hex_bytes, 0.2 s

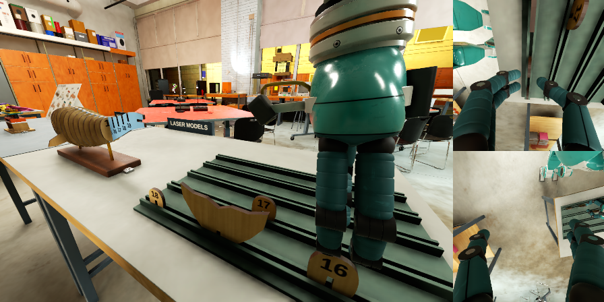R 368 -270 -171, 0 100 0, -75 0 66, 126, tips 0 -75 146, 12 74 147, -12 74 147. L 110 123 127, 11 99 -10, 50 4 87, 26, tips 0 22 145, 12 -21 146, -12 -21 146. Base. Head 41 20. Camera 1063, 0 34 94, 100 0 0

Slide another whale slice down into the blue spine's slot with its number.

8008008008008008000008008008008008008008008008008288038D87F77E9820DD98007CC80080083F801800841801800800800800800
